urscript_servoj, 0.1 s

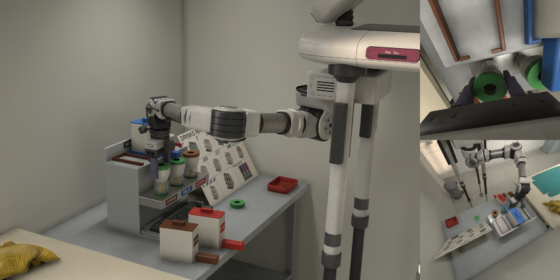R joints -72 99 92 104 82 86 150, 707 173 225, 0 0 -100, -1 -100 0, 57. Torso joints 658. Base. Camera -329 1718 878, 46 -84 -28, -88 -48 0
servoj([-1.2629, 1.7223, 1.6119, 1.8111, 1.4300, 1.4965, 2.6134])
rq_move(122)
set_torso([0.658])
set_base([0.000, 0.000, 0.0000])

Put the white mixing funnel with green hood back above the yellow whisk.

servoj([-1.2621, 1.7138, 1.6228, 1.8127, 1.4406, 1.4878, 2.6116])
rq_move(132)
